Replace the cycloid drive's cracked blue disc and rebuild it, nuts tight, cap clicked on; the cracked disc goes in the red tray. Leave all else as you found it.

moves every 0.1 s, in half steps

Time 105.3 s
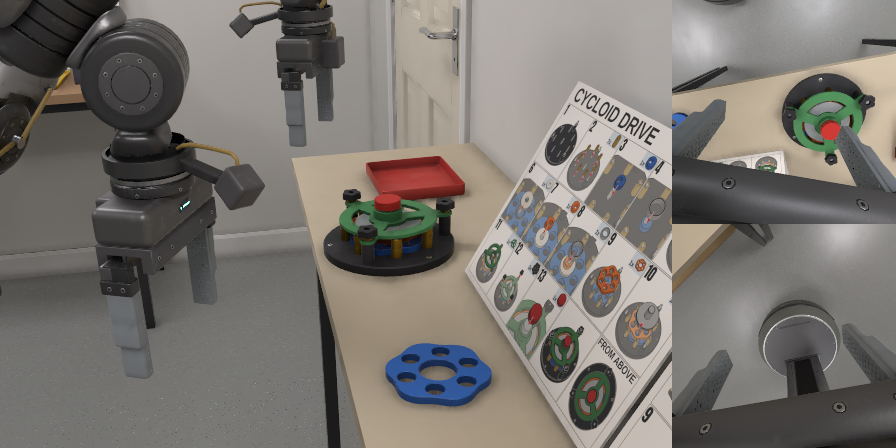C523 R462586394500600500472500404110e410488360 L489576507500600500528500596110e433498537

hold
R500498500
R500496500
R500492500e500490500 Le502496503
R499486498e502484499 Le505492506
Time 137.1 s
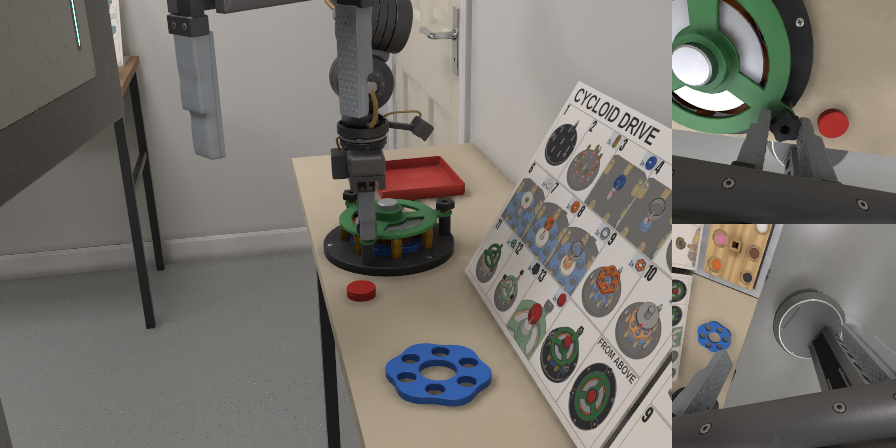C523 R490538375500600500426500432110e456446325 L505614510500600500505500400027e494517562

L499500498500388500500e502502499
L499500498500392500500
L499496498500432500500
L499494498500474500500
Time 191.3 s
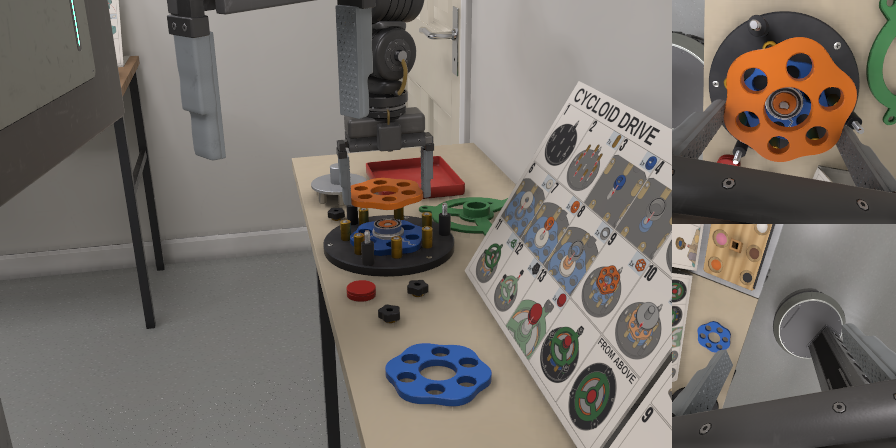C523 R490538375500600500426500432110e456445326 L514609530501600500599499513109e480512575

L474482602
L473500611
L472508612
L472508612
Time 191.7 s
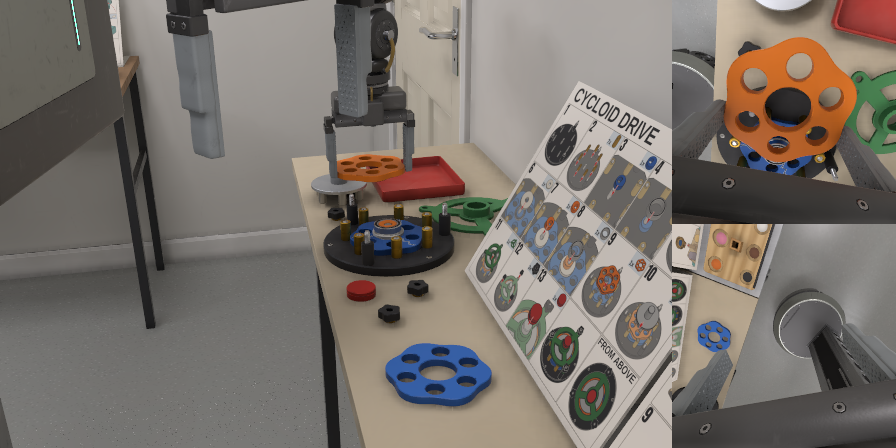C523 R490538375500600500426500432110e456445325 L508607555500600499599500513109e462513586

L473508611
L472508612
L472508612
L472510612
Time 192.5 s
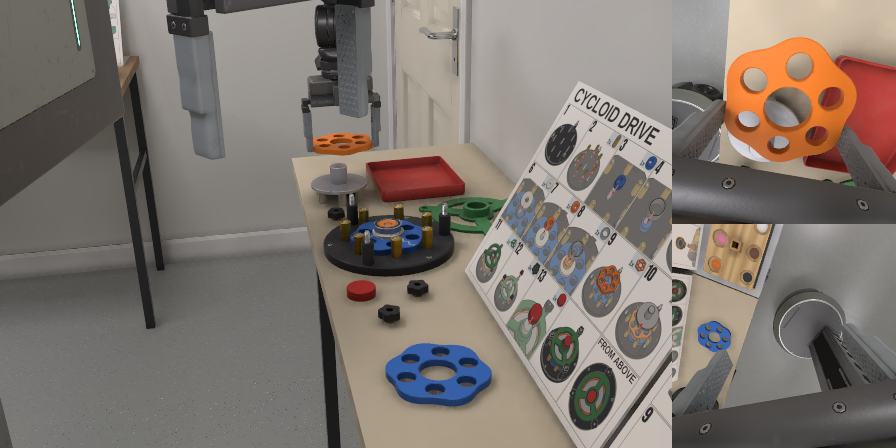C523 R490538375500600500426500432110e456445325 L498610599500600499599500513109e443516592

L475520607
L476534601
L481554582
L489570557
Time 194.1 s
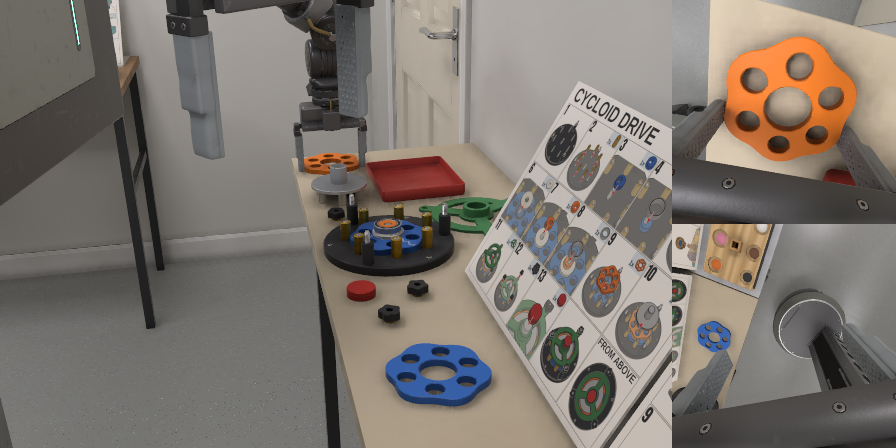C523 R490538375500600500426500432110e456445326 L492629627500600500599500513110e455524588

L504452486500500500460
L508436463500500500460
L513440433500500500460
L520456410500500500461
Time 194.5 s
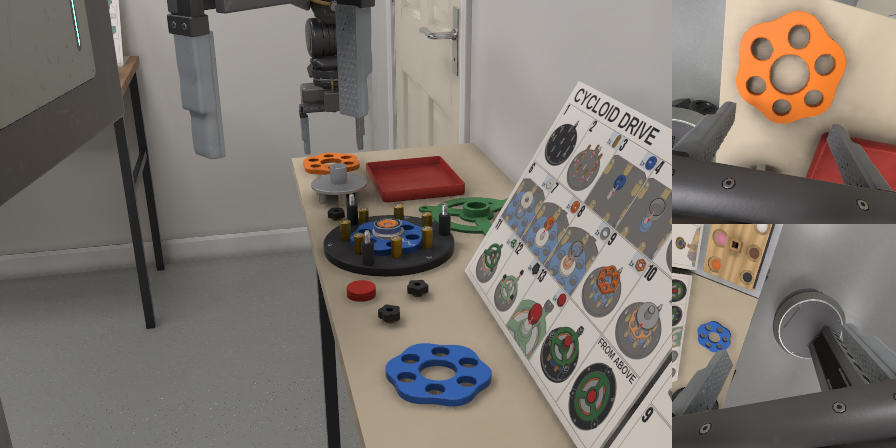C523 R490538375500600500426500432110e456445326 L493617620500600500599500513085e447518591

L526472395
L529482389
L529486389
L528486388
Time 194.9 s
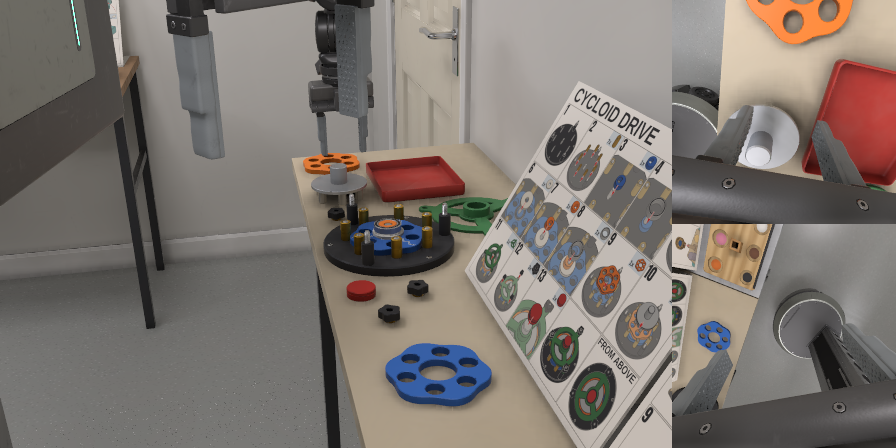C523 R490538375500600500426500432110e456445326 L498613600500600501599500513060e444517592

L528488388
L527488386
L527488386
Re498500501 L527486389e554492485
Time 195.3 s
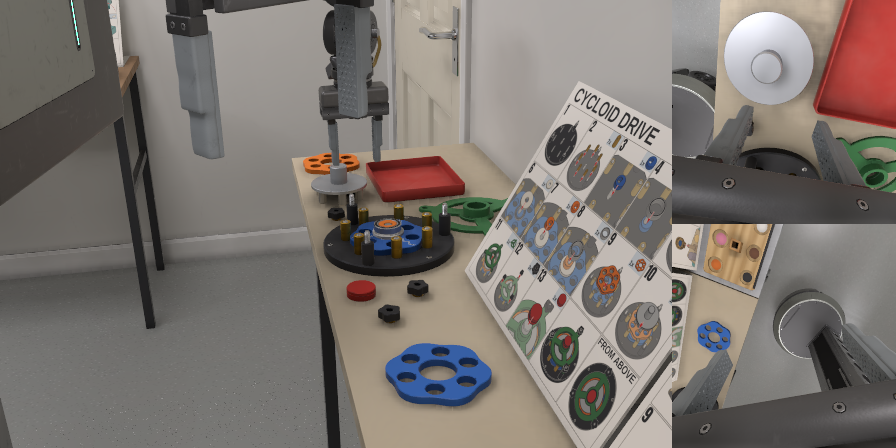C523 R490538375500600500426500432110e456445326 L503610577500600501599499513060e451517590

L527486389e566490480
L529486389e571490474
L527490389
L527492389
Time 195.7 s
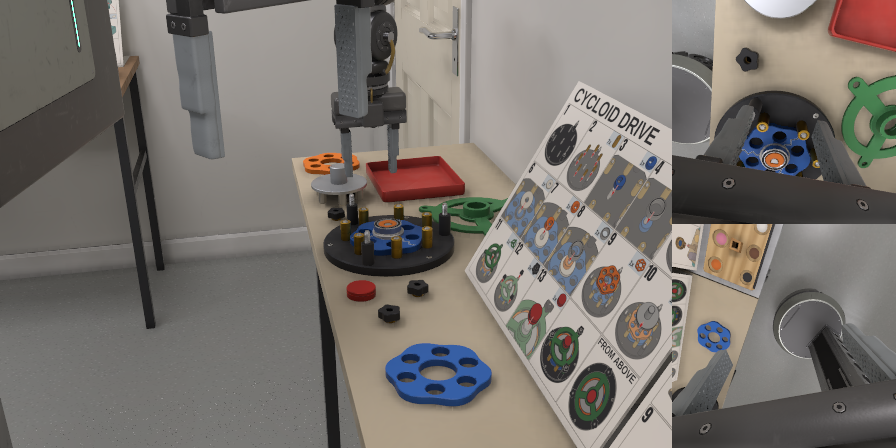C523 R490538375500600500426500432110e456445326 L509607553500600500599499513060e465515584

L524506396
L523530410
L514548435
L508550465
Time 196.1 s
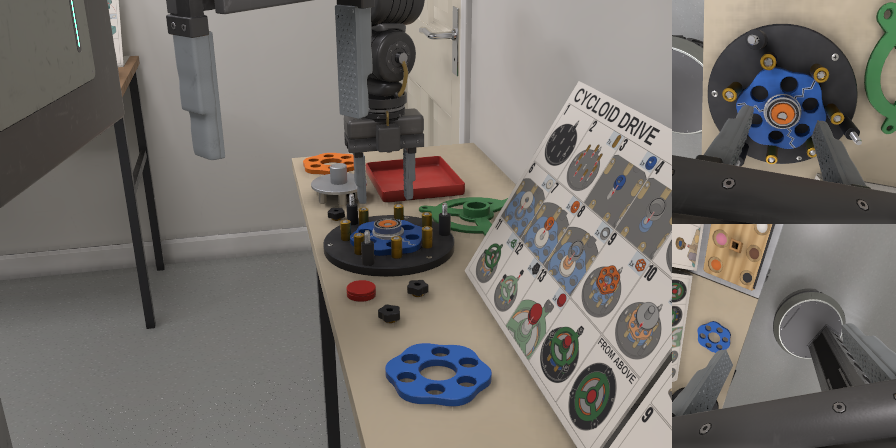C523 R490538375500600500426500432110e456445326 L514612531500600500599500513060e480518575

L503540488
L500520497
hold
hold
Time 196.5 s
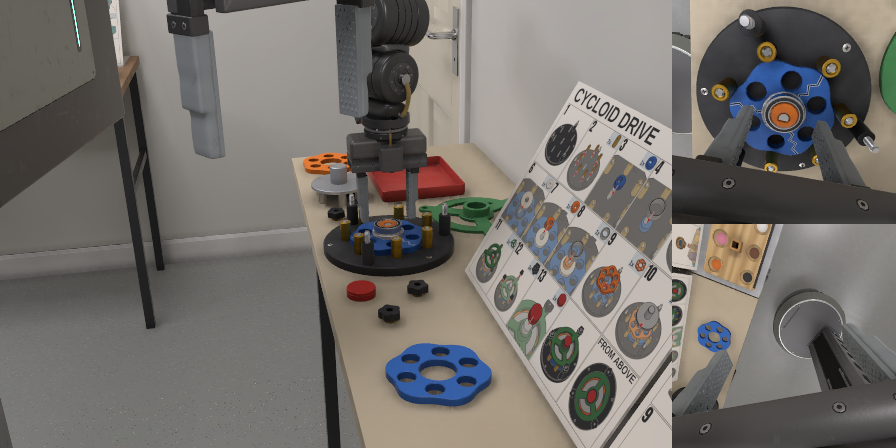C523 R490538375500600500426500432110e456445326 L514617530500600500599500513060e482521573

hold
L500500500
L500502500
L500512500
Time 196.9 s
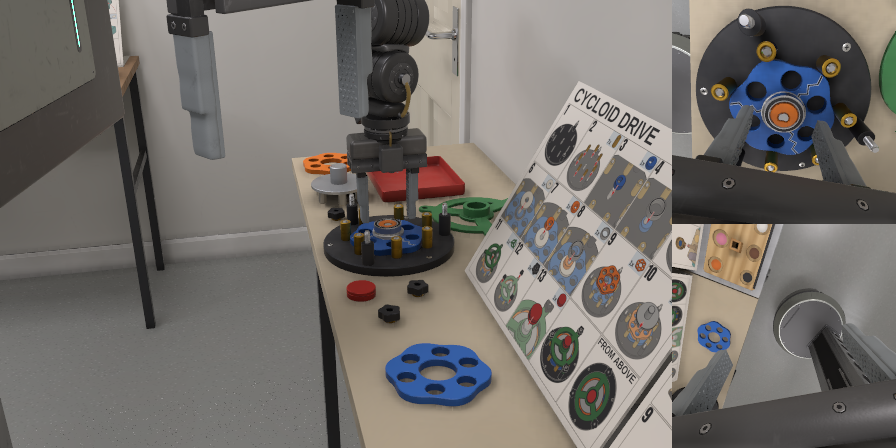C523 R490538375500600500426500432110e456445326 L514618530500600500599500513060e482521573

L499524498
L499528498e506506495
L500524500
L503514500
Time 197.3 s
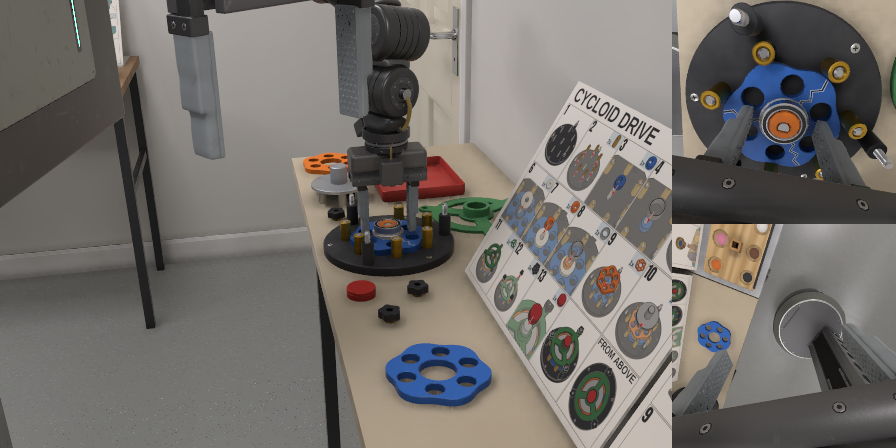C523 R490538375500600500426500432110e456445326 L514622530500600500599500513060e483522572

hold
hold
L499498498500500500460
L499498498500500500460
L500500500500500500460
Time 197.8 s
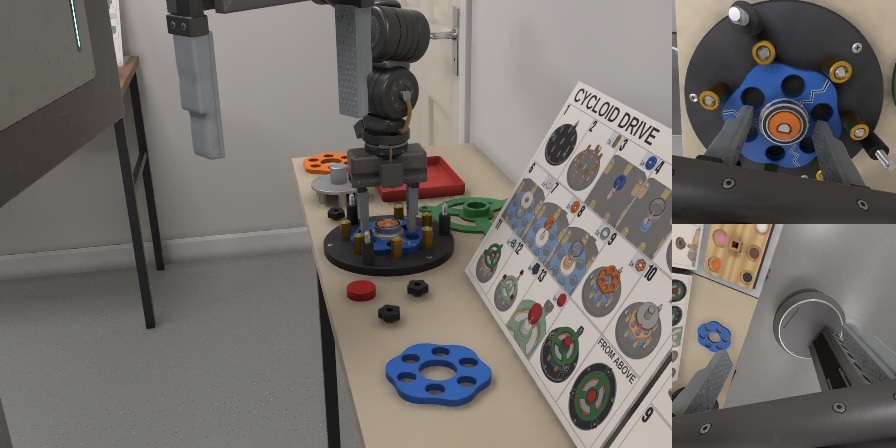C523 R490538375500600500426500432110e456445326 L514623530500600500599500513060e483523572

hold
L500500500500500500460
L500500500500500500490
L500498500500500500490
L500480500500500500490
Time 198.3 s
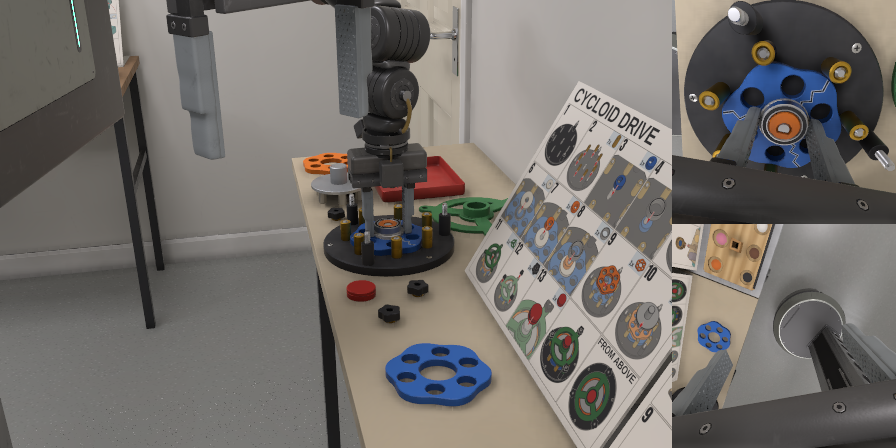C523 R490538375500600500426500432110e456445326 L514623530500600500599500513047e483523572

L500460503
L499450518
L497452538
L496462559
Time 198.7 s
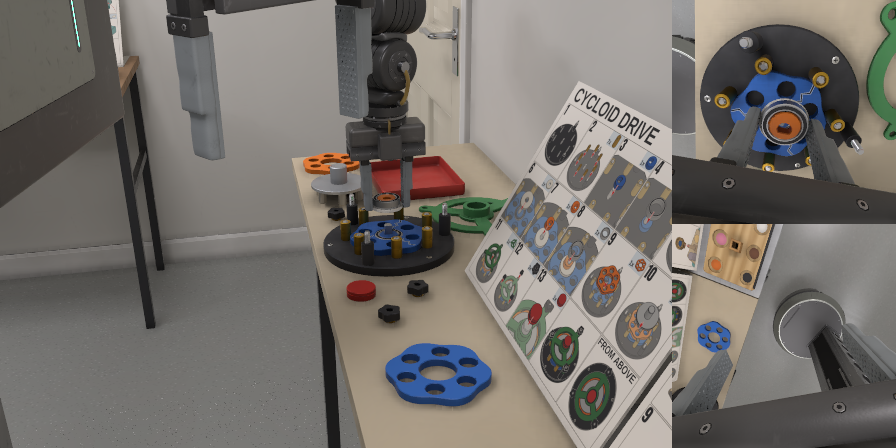C523 R490538375500600500426500432110e456445326 L514614533500600500599500513047e479518576

L496474572
L497484579
L497490579
L496504575
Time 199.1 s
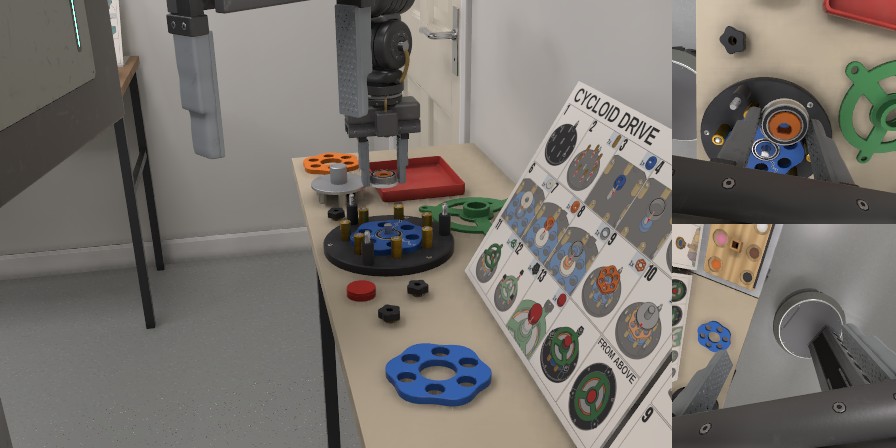C523 R490538375500600500426500432110e456445326 L514610551500600500599500513047e469516582

L497516569
L497526554
L499530537
L499532524
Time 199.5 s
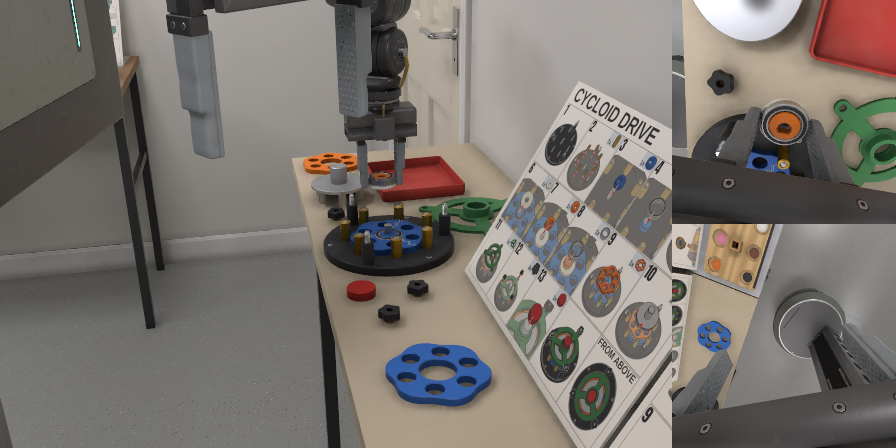C523 R490538375500600500426500432110e456445326 L513615561500600500599500513047e465518584

L500532516
L499532511e507504497
L501530507
L501530504
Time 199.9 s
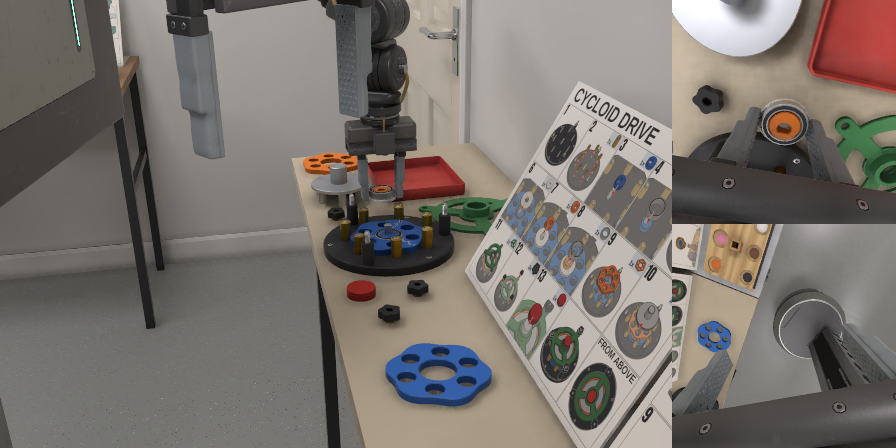C523 R490538375500600500426500432110e456445326 L513623564500600500599500513047e466520584

L498532504500502500500
L500530503
L500526500
L499518498
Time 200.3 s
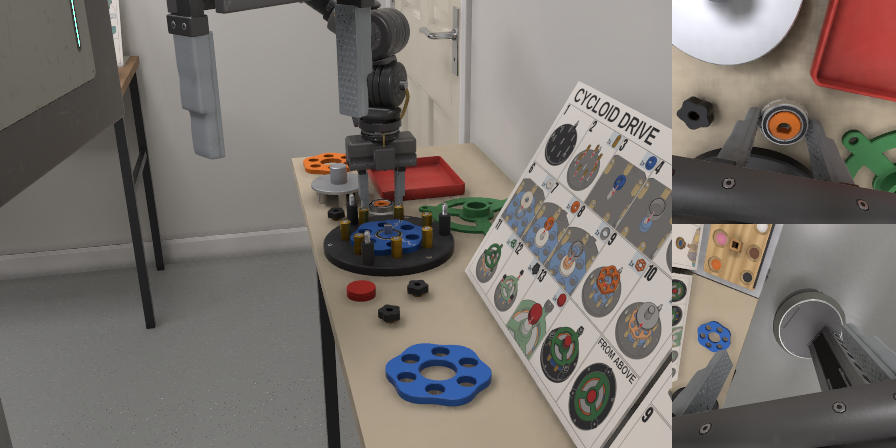C523 R490538375500600500426500432110e456445326 L513628564500600500599500512047e468522582

hold
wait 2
L500500500500500500514
hold
hold
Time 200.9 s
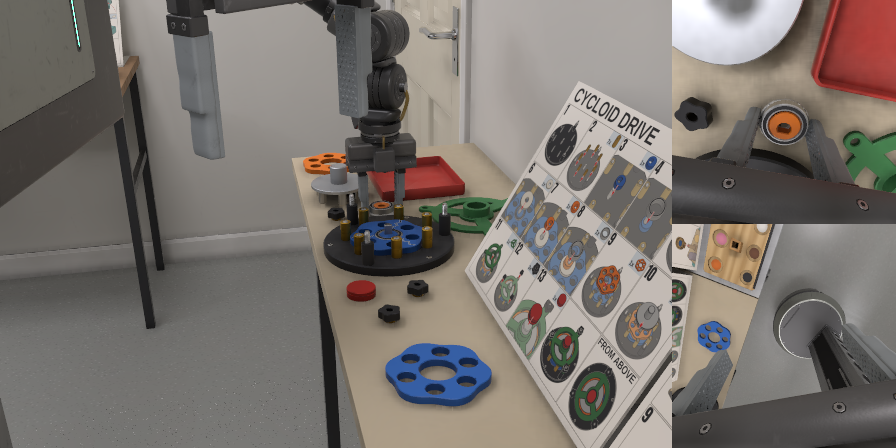C523 R490538375500600500426500432110e456445326 L513629564500600500599500512047e468523582

hold
hold
hold
L498492501
L498476501
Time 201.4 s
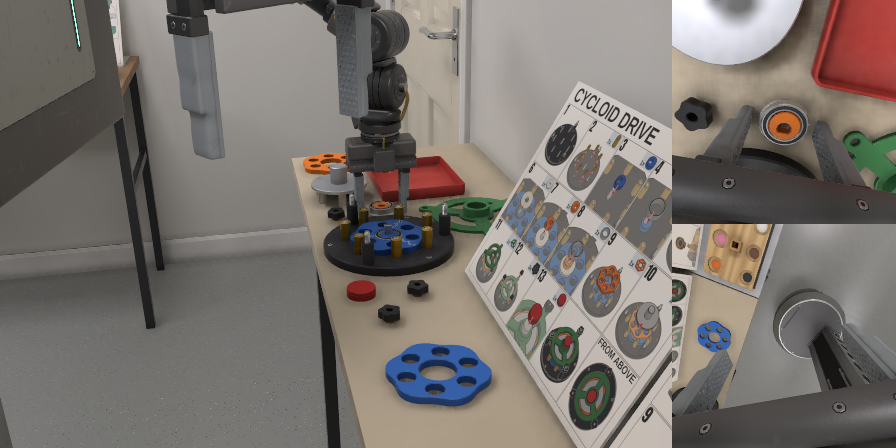C523 R490538375500600500426500432110e456445326 L513629564500600500599500512061e468522583

L500454497500506500540
L501434489500516500540
L502426470500526500540
L505430445500528500531
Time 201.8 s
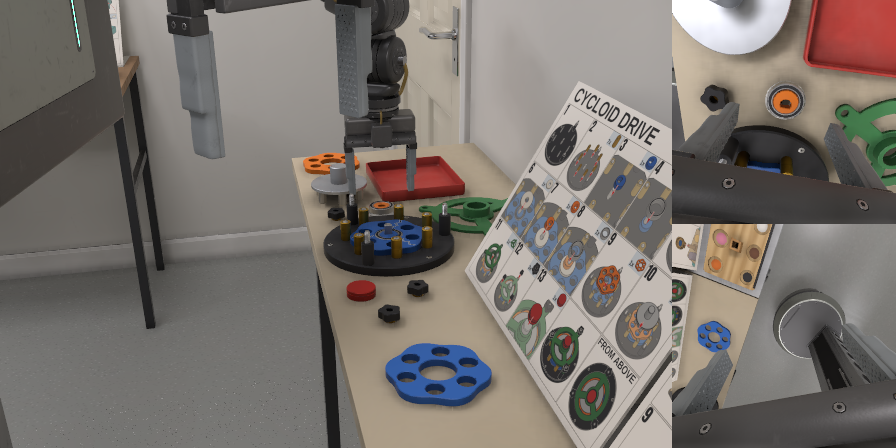C523 R490538375500600500426500432110e456445326 L513616562500600500600500502093e465518584

L508448424500528500500
L510470407501528502500e551486474
L511492402501528502500e562492466
L509512406500528500500e564500462
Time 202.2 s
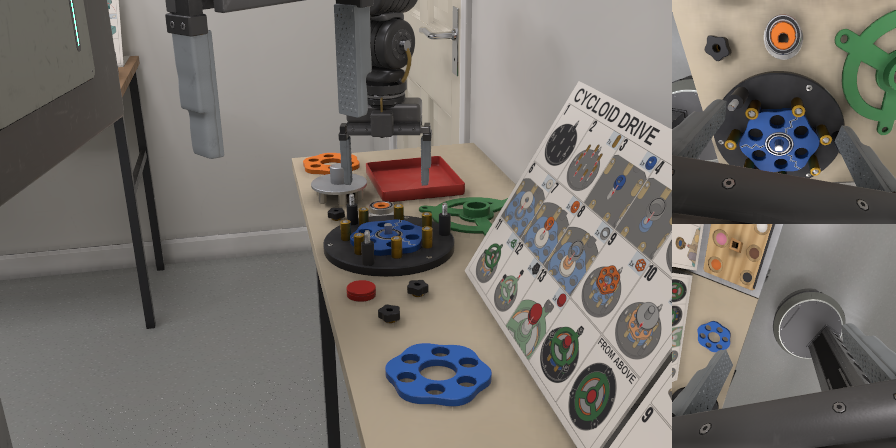C523 R490538375500600500426500432110e456445326 L515609544500600501598500482110e473515580

L505528427498528501500e554510465
L503534456498528501500e536514474
L499532480498522501500e519520485
L499516493499512498500e503508498
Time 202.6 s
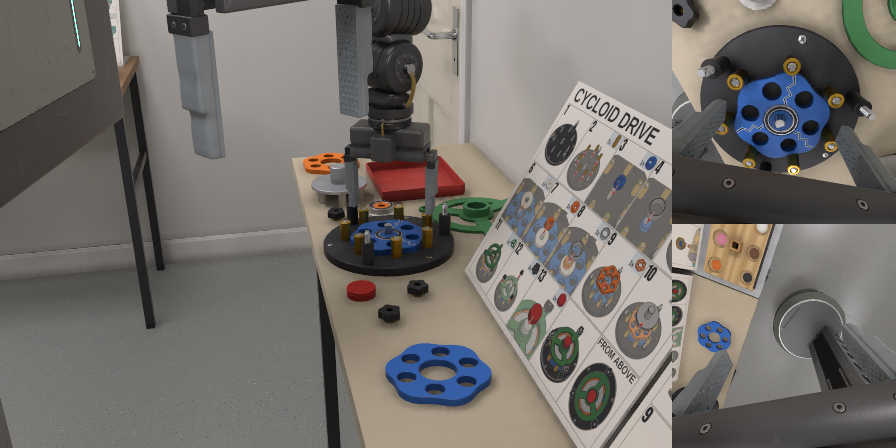C523 R490538375500600500426500432110e456445326 L516615533500600500593500463110e481518574

L500506500
hold
hold
hold
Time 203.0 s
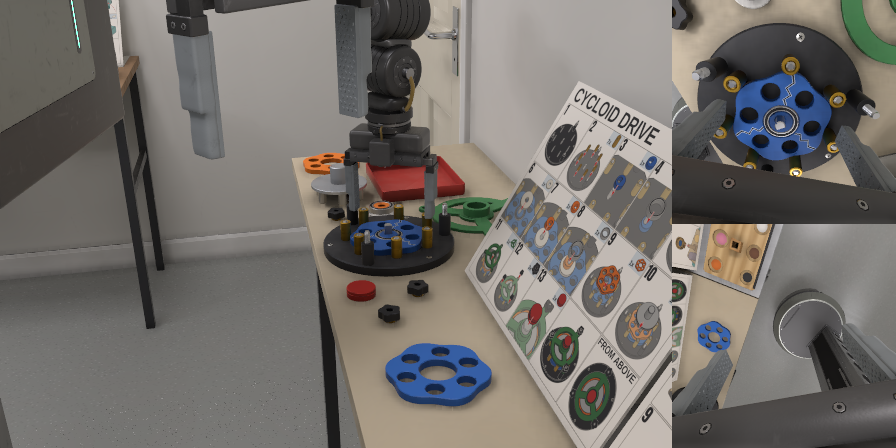C523 R490538375500600500426500432110e456446326 L516616533500600500592500461110e481518574

L502504499502500506500
L503510498504500512500
L503520498503500510500
L503526498
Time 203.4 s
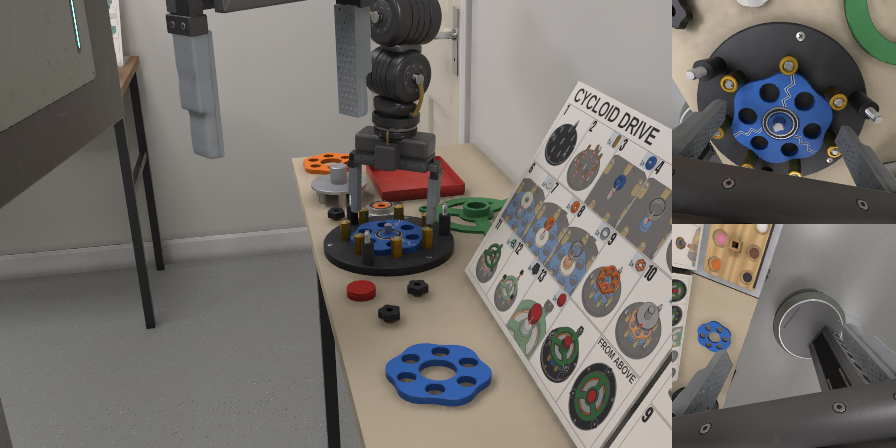C523 R490538375500600500426500432110e456446326 L516618532495600502592506462110e485519571

L500524500
L498518501
L498514501
L500510500
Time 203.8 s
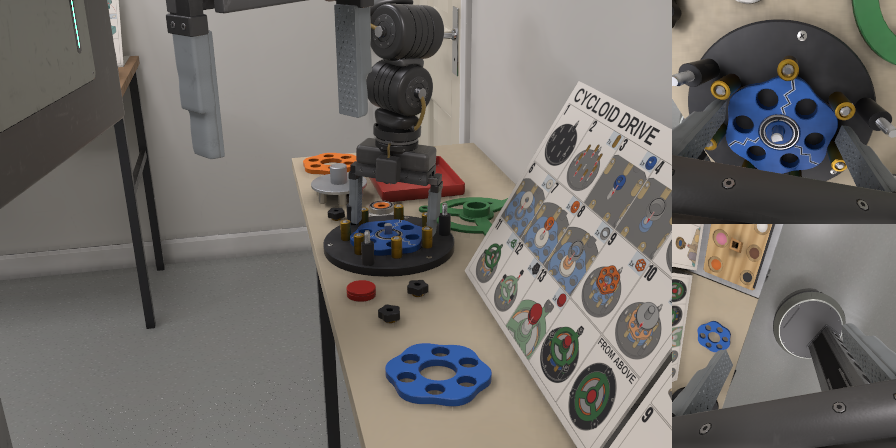C523 R490538375500600500426500432110e456446326 L516623532494600502592506462110e486522570

L500506500
L496502501
L494502502500500497500
L496502501498500494500
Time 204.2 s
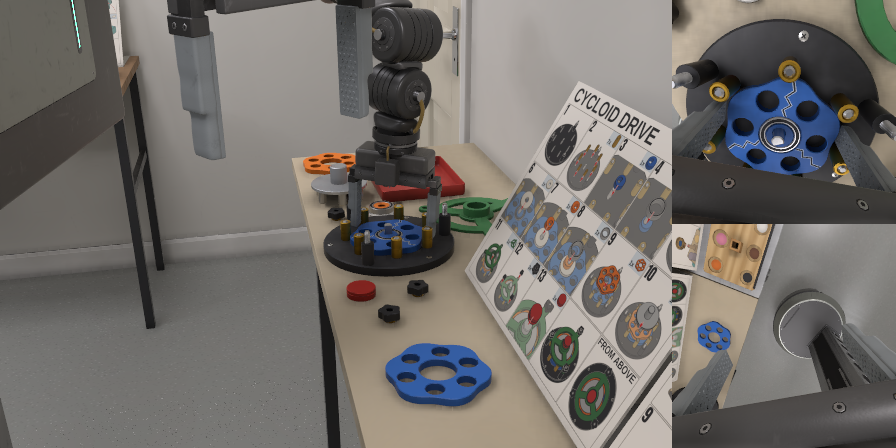C523 R490538375500600500426500432110e456446326 L516624533495600502592505462110e485522570

L498504501497500493500
L500504500497500493500
L500506500
L502508499
